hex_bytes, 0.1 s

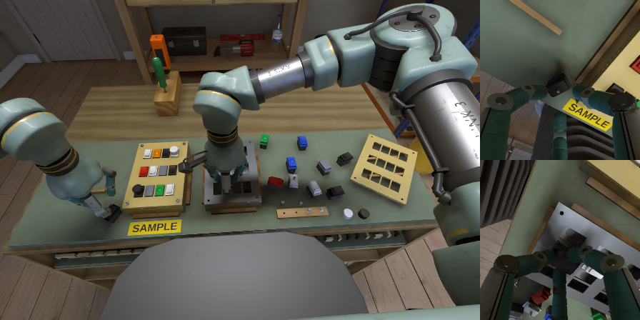R -32 483 306, 1 100 -6, -7 6 100, 19, tips 0 -16 145, 16 9 145, -16 9 146. L -323 487 252, 0 100 0, 40 -1 92, 38, tips 0 27 147, 23 -13 146, -23 -14 147. Base. Head -4 52. Camera 581, 0 79 61, 100 0 0

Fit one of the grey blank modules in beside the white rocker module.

8017FC81680180C7FFF83800800800800800800800800800800800800800800800BAB800800800800800800800800800800800800800800
